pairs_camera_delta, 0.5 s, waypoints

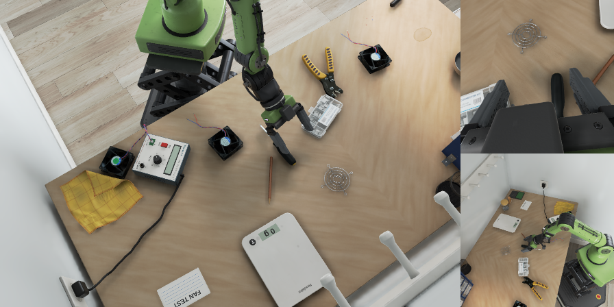R 193 -45 1173, 54 75 39, -72 65 -26, 94. Camera 1148, -3 -40 -92

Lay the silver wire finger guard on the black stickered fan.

position x=+104 y=+83 z=-18 rotation rx=+4.8 ry=-8.2 rz=-4.7 grip=+1
